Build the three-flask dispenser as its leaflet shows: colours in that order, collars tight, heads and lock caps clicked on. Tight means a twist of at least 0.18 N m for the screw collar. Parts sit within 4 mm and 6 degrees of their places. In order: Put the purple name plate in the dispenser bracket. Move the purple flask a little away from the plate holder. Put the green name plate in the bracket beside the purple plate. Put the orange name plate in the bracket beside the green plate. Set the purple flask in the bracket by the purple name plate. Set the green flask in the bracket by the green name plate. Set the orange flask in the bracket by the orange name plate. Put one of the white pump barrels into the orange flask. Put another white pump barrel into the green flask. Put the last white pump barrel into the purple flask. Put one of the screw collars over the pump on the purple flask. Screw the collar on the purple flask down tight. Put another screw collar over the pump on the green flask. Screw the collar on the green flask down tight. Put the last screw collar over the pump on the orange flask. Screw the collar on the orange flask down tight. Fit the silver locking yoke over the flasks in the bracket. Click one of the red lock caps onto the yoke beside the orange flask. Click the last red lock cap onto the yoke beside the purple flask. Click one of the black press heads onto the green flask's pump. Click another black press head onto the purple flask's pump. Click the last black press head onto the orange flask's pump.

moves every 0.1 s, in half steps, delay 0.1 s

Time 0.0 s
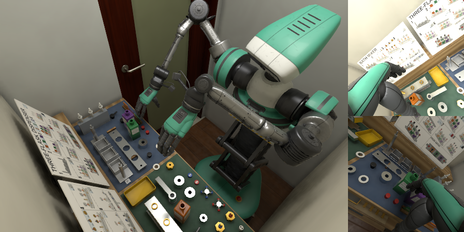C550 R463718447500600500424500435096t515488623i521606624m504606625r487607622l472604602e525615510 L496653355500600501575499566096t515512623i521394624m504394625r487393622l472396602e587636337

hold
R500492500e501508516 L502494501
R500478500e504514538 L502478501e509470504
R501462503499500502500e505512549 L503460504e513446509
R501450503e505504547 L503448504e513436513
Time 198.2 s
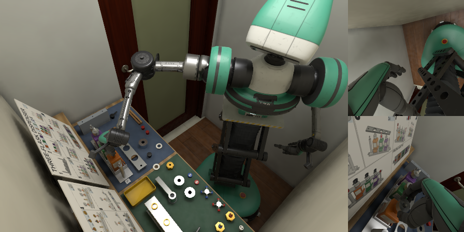C550 R425708378499600500425499566024t516525624i524563626m506564625r490543556l478541551e464635440 L643755410435556551430429488096t515512623i521394624m504394625r487393622l472396602e678683461

R501500502500462500500t503528490i497484494
R501498502499462498500
R501498502499462498500
R501498502500462500500t502520495i498488496m500492497
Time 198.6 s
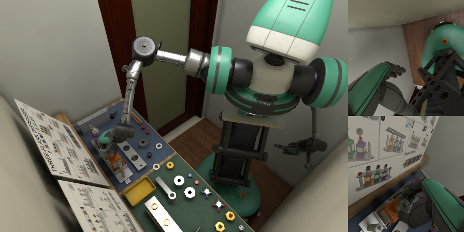C550 R425708378499600500409499542023t515526624i524563626m506564625r490543556l478541551e467621442 L643755410435556551430429488096t515512623i521394624m504394625r487393622l472396602e678683461

R502500499500462500500t502519495
R502500499500462500500
R500500500500462500500
R500498500500462500500
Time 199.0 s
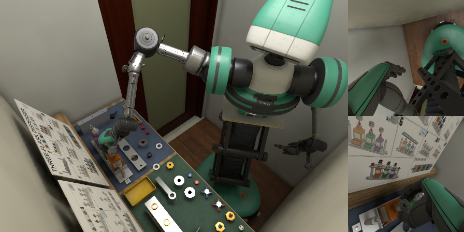C550 R425708378499600500401499515024t515525624i524563626m507564625r490543556l478541551e470614444 L643755410435556551430429488096t515512623i521394624m504394625r487393622l472396602e678683461

R502498499500462500500
R500498500500462500500
R500500500499462498500
R500498500499464498500e513476505
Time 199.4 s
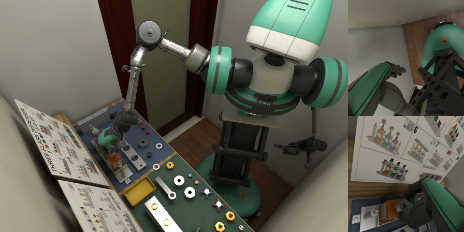C550 R425708378500600500401500486024t515525624i524563626m507564625r490543556l478541551e472609447 L643755410435556551430429488096t515512623i521394624m504394625r487393622l472396602e678683461

R502498499500464500500
R502500499498462501500
R500498500498462501500
R501500502500462500500t504520494
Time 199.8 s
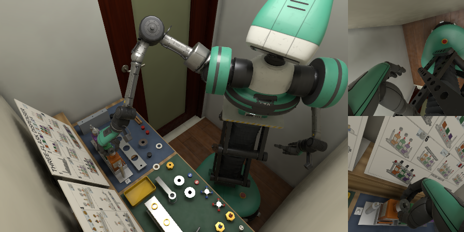C550 R426708378500600500409500459024t515525624i524563626m507564625r490543556l478541551e475605448 L643755410435556551430429488096t515512623i521394624m504394625r487393622l472396602e678683461

R500498500500462500500
R502500499499462498500
R500500500500462500500
R500500500500464500500
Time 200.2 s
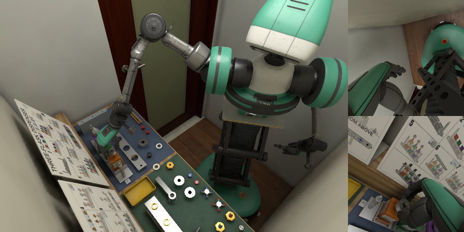C550 R426708378500600500426500432024t516525624i524563626m507564625r490543556l478541551e477601446 L643755410435556551430429488096t515512623i521394624m504394625r487393622l472396602e678683461

R500498500500466500500t502521494
R501498497500472500500t502520495
R501500497499480498500
R502500499499490498500
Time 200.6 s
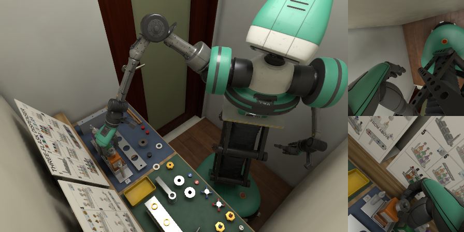C550 R426708378500600500439500420024t516525624i524563626m507564625r490543556l478541551e479596434 L643755410435556551430429488096t515512623i521394624m504394625r487393622l472396602e678683461

hold
hold
hold
R498498501498500501500
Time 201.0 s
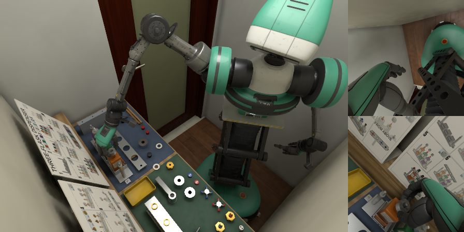C550 R426708378501600500441500420024t516525624i524563626m507564625r490543556l478541551e479595433 L643755410435556551430429488096t515512623i521394624m504394625r487393622l472396602e678683461

R498496504493500505500
R498496508488500508500
R501496512486498507500
R502498513485498510500e494572611
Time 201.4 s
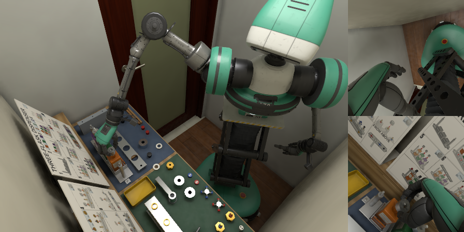C550 R426708379496600493441492420024t516525624i524563626m507564625r490543556l478541551e477604452 L643755410435556551430429488096t515512623i521394624m504394625r487393622l472396602e678683461

R507502507485500510500e501578599
R508506494e499558559
R504506492497500502500
R499502496
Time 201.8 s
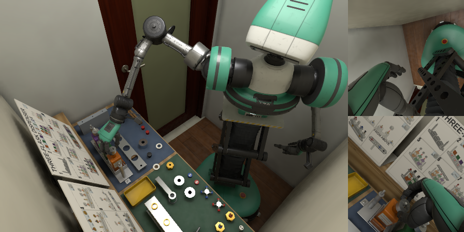C550 R427709380491599486442484420024t516525624i524563626m507564625r490543556l478541551e477616466 L643755410435556551430429488096t515512623i521394624m504394625r487393622l472396602e678683461

R498500497
R492496496503500498500
R493498493508500494500
R493498493510500493500
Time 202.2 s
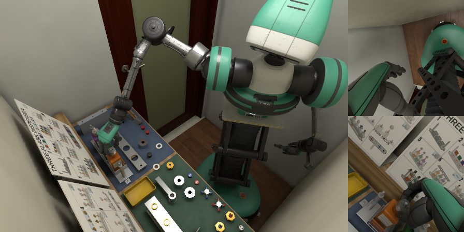C550 R425709379493599489442487420024t516525624i524563626m507564625r490543556l478541551e476612461 L643755411435556551430429488096t515512623i521394624m504394625r487393622l472396602e678683461

R497500492508500494500
R500502493507500495500
R502504499505500497500
R496502505507500495500
